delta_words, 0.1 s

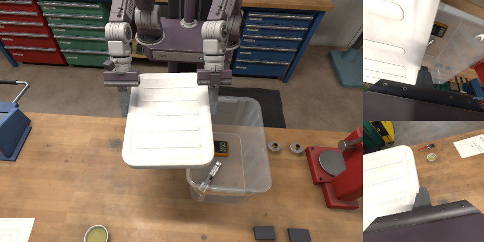R -185 687 505, 1 82 -58, -100 1 0, 0. L 125 678 509, 4 82 -58, 100 -4 2, 0. Camera 993, 2 82 57, 100 -2 0

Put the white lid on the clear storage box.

R right 58 near 10 cw 1 tipright 1 L right 49 up 2 near 14 cw 1
